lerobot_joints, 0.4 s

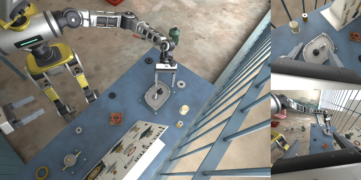R joints 53 27 -22 94 -63 88 -69, 428 -56 316, -23 94 -24, 87 31 38, 110. L joints 26 71 -16 70 -79 65 -50, 508 521 112, 58 -33 -74, -49 -87 0, 80. Torso joints 429. Base. Camera 821 162 905, -40 23 -89, 48 88 1
{"right_j1.pos": 52.7, "right_j2.pos": 27.0, "right_j3.pos": -22.4, "right_j4.pos": 94.2, "right_j5.pos": -62.8, "right_j6.pos": 87.7, "right_j7.pos": -69.0, "right_grip.pos": 100, "left_j1.pos": 26.4, "left_j2.pos": 71.2, "left_j3.pos": -16.3, "left_j4.pos": 69.8, "left_j5.pos": -78.9, "left_j6.pos": 64.9, "left_j7.pos": -49.6, "left_grip.pos": 73, "t1.pos": 429.2, "forward.pos": 0.0, "left.pos": 0.0, "turn_left.pos": 0.0}

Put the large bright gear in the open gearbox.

{"right_j1.pos": 52.7, "right_j2.pos": 27.0, "right_j3.pos": -22.4, "right_j4.pos": 94.2, "right_j5.pos": -62.8, "right_j6.pos": 87.7, "right_j7.pos": -69.0, "right_grip.pos": 100, "left_j1.pos": 21.0, "left_j2.pos": 75.5, "left_j3.pos": -16.6, "left_j4.pos": 72.9, "left_j5.pos": -83.5, "left_j6.pos": 53.4, "left_j7.pos": -32.0, "left_grip.pos": 72, "t1.pos": 429.2, "forward.pos": -0.3, "left.pos": 0.0, "turn_left.pos": 0.0}
